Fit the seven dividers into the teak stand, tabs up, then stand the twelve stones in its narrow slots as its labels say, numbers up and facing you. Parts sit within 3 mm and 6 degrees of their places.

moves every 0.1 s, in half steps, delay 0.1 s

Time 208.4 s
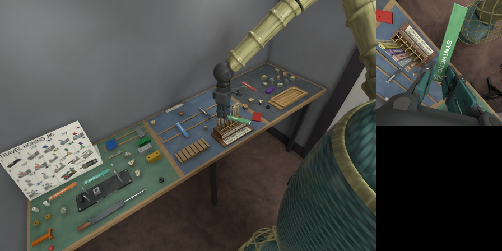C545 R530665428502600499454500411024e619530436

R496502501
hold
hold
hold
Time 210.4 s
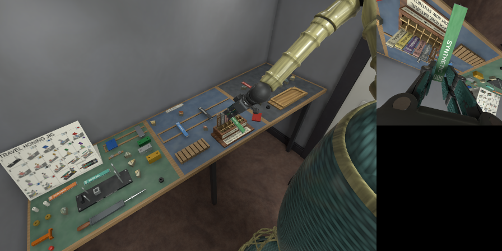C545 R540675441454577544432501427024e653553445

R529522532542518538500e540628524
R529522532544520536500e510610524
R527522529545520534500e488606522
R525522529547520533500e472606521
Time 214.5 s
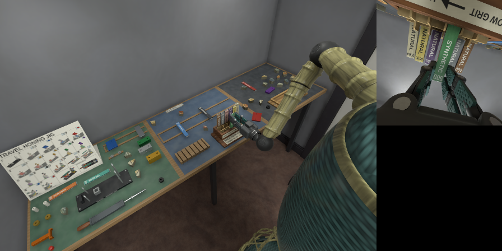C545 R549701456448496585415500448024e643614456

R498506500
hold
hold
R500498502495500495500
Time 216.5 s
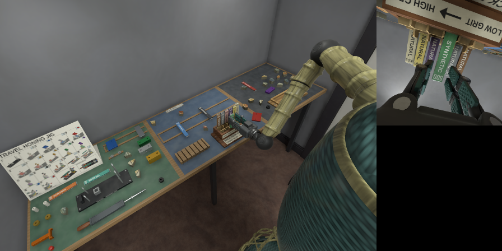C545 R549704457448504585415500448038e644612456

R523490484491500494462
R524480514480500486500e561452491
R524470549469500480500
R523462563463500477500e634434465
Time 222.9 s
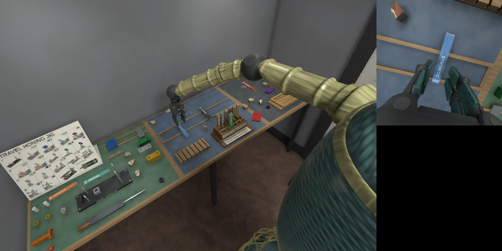C545 R463721481502600497413500451034e562611439

R473550540
R481548529
R490536512
R497520504
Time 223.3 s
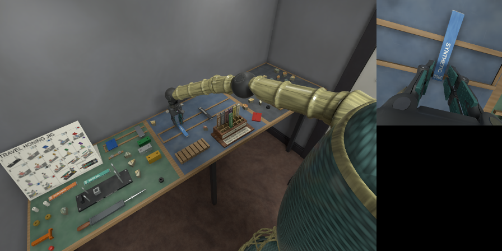C545 R458731488502600497413500451033e551627430

hold
hold
hold
hold
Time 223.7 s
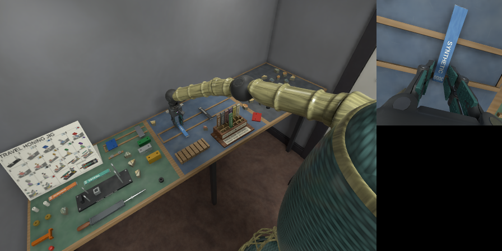C545 R458733488502600497413500451033e549630428

hold
R498500498
hold
hold
hold
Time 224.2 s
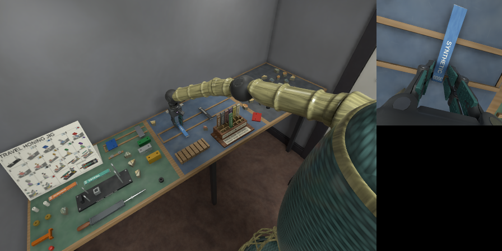C545 R458733488502600497413500451033e549630428

R500498498500500500483
hold
hold
hold
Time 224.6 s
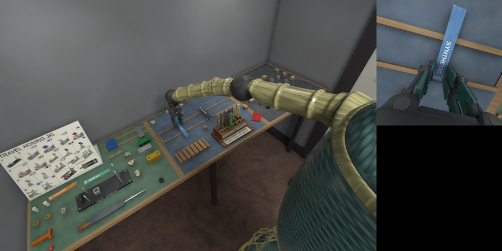C545 R458733488502600497413500451024e549629428

hold
hold
R500490500
R500470500
R504444499502500500500
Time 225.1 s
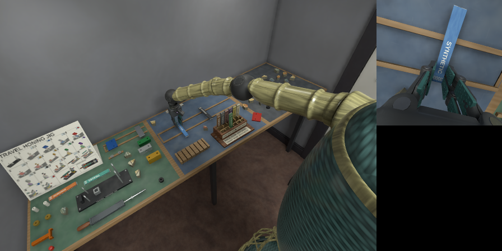C545 R458732488502600498413500451024e550629428

R518418493504500501500
R533408488506500503500e573384558
R552418481509500506500e587380560
R563434475511500508500
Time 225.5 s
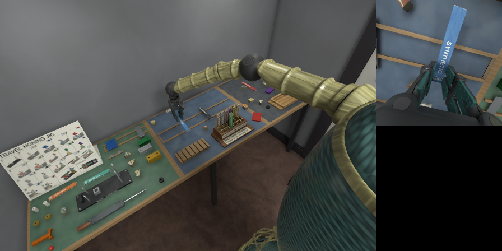C545 R463715487500600503413501451024e560611438

R572436472515498509500
R583426468517498509500
R592420464520500512500
R596420460522500512500
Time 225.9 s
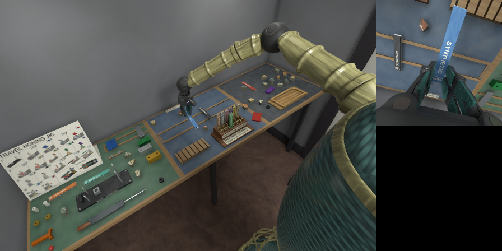C545 R479701481492598516413501451024e581586448

R598426461524498512500
R600432461526498515500
R604438462528500515500e605416490
R608442463530500515500e615444494
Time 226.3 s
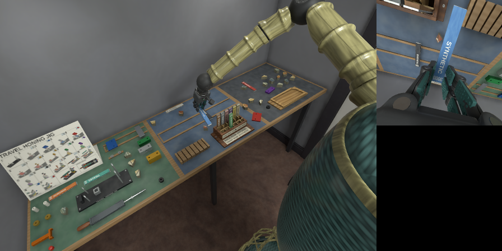C545 R501685473480592535413500450024e604561448

R610448463533498518500e626472498
R611454461537498521500e636502502
R610464465539500521500e639534507
R609474469540500524500
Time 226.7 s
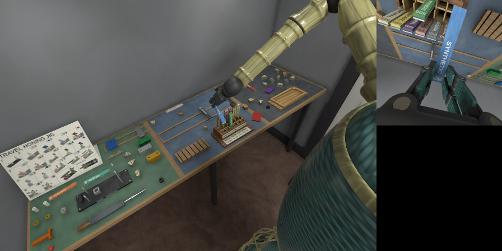C545 R525675464468576556414501449024e631554448

R606486476542498524500
R598504485542498526500
R592520494544500526500
R585534501544500526500e579610500
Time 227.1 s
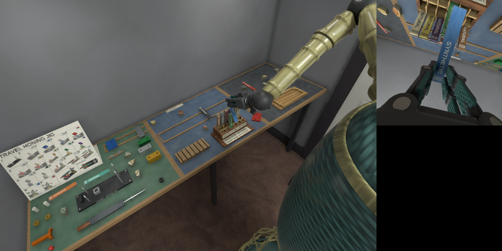C545 R547673460455549575414500448024e659568448

R578546508544500526500e544596504
R567550510544500526500e513586508
R541544509542498524500
R521536510537500521500
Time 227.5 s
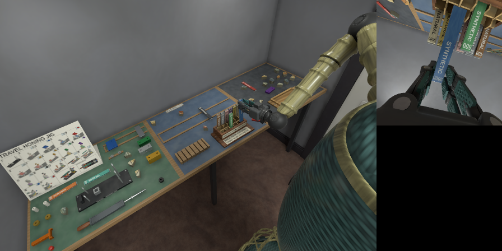C545 R562682462449514585415500448024e669587449

R507532505529500517500
R502528498518500511500
R501516496509500504500
hold
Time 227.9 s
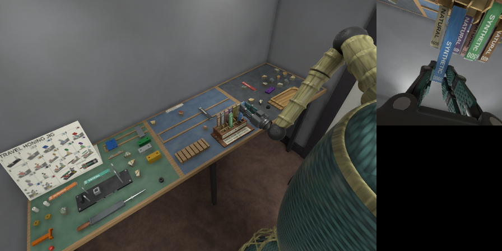C545 R564688463448493585415500448024e662600452

hold
R500500500
R500506500
R500510498
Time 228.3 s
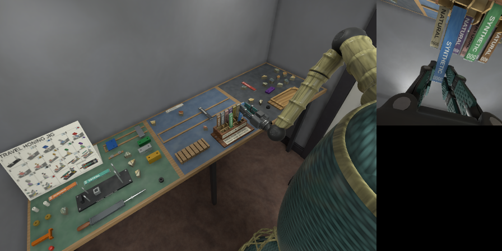C545 R564688462448492585415501448024e661601453

R500510498
R498510500
R498510500
R498510502
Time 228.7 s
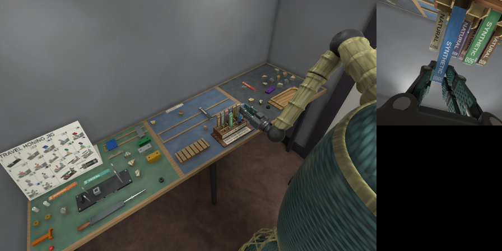C545 R564691462448492585415501448024e660602453

R498510502
R498510502
R498508500
R498508500
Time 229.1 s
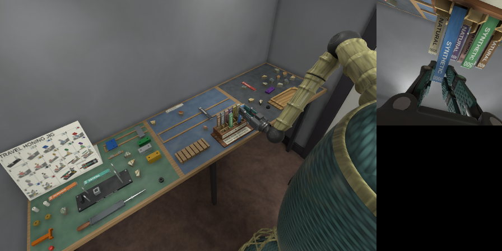C545 R564693463448492585415501448024e658604453

R498508500
R498510500498500500500
R500510500
R500508502498500500500
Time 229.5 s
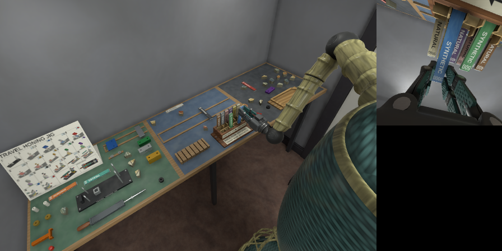C545 R563696463448493585415500448024e657605454

R498508502
R498508500498500498500
R498510500
R498508500498500500500
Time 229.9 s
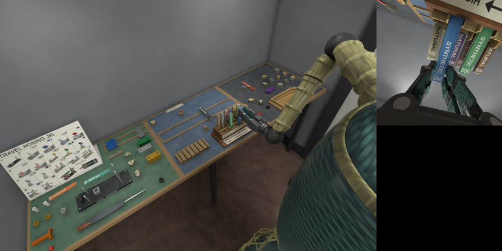C545 R563698464448494585415501448024e656606454

R498508500498500500500
R498508502498500498500
R498508500
R498508500498500500500
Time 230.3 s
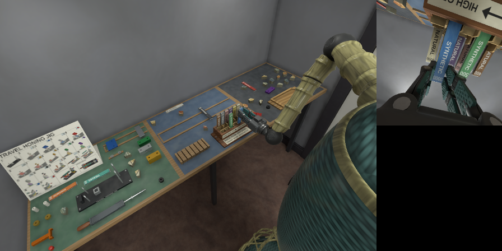C545 R563700464448496585415501448024e655607454

R500510500
R500510500498500500500
R500510500498500498500
R498508500
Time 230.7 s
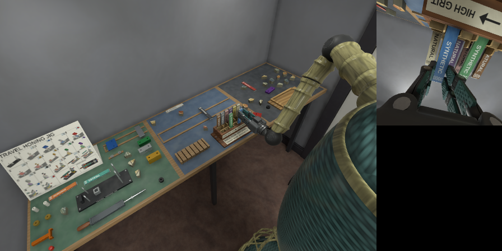C545 R563702464448497585415500448024e654608454

hold
hold
R500500498
hold
hold
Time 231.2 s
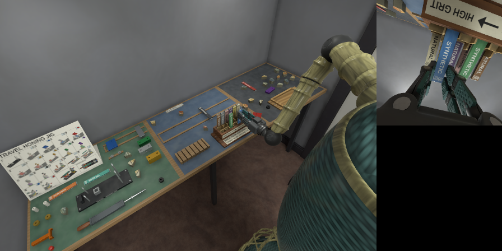C545 R563703464448497585415501448024e653608454

hold
R500500502494500497500e513498496
R497500504489500494500
R498502502491500494500
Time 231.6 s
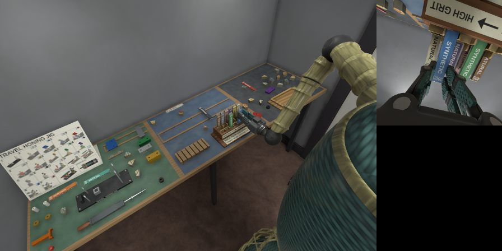C545 R562703465448500585415500448024e654608454

R498504500494500497500
R500504498
R500502498
hold
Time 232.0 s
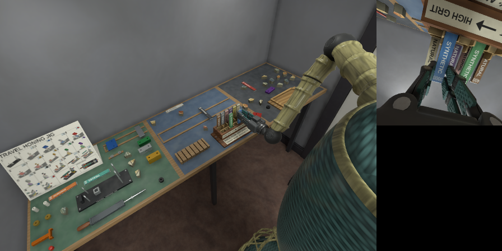C545 R562704465448503585415500448024e655607454

R500502498498500498514
hold
hold
R498498498
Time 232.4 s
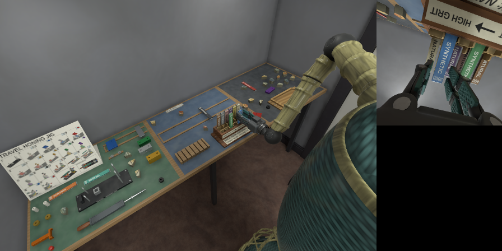C545 R562704465448504585415500448038e655607454

hold
R501498496
R504498491
R509498481
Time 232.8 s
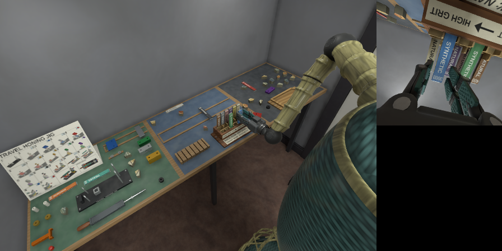C545 R563704465448505585415500448038e655606454

R514494476498500500500
R511470484484502489500e570476482
R503444494469502480500
R497430506460500476500e637450449
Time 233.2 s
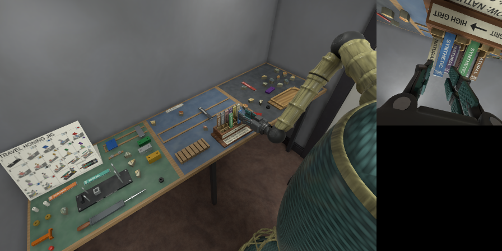C545 R565700461449515585414501449038e662605452

R489428518458498474500e641470440
R489434527458498474500e607472448
R486438530461498477500e559462466
R485444530463500479500
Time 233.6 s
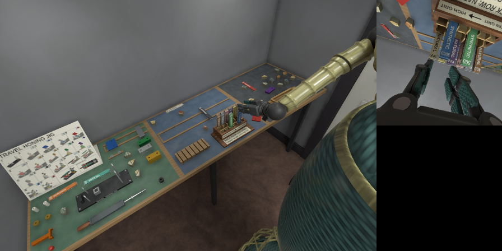C545 R563686465455548575414501448038e687595443

R481444529465500480500
R478446531465500480500
R476452530467500480500
R477464524473500483500e456424506
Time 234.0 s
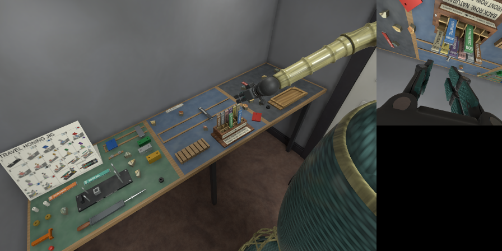C545 R559674472464572559415500448038e688582440

R483476517482502489500e460442505
R490488508491502494500
hold
R502500498
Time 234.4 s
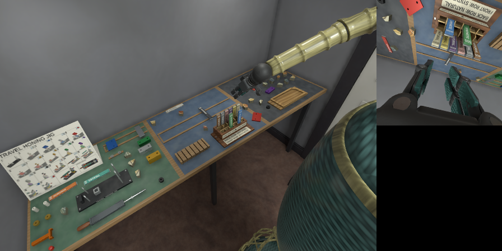C545 R556670475469581551415500448038e681570441

hold
R496502501
R486512508496500497500
R474526520491500494500
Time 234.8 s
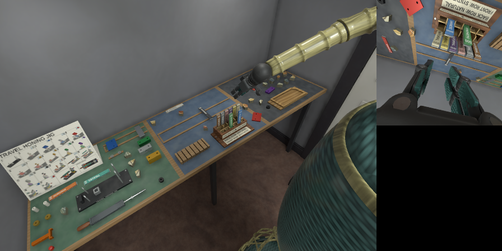C545 R555671476470581550415500448038e681570441

R455544535485500491500
R441558548482500489500e392486536
R433568555478500486500e376498537
R431572557476500486500e370510534
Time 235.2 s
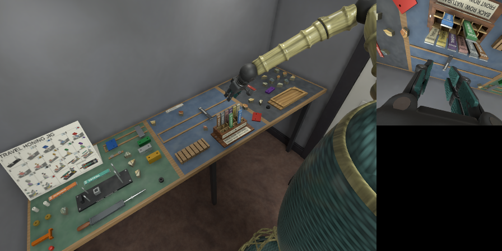C545 R545681484476588540415500448038e664566447

R429570558478500486500e373524530
R429570558478500486500e377544527
R427572558476500486500e382564524
R428572560476500486500
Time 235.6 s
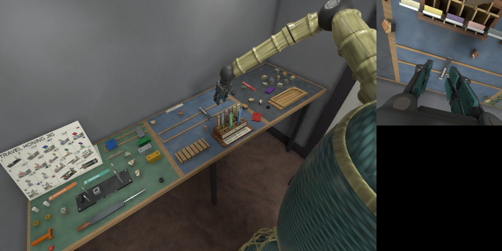C545 R530697497487596524415501448038e636572453

R428572560478500488500
R431572559478500488500
R436566553480500486500
R443558547484500489500
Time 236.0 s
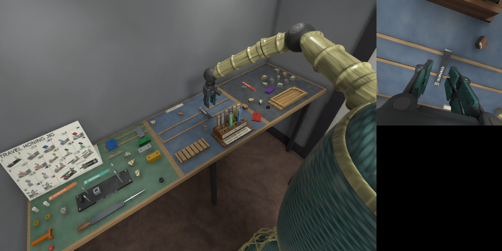C545 R515713509497600505415500448038e610591456

R459542533489500492500
R478524520493500495500
R492508511
hold
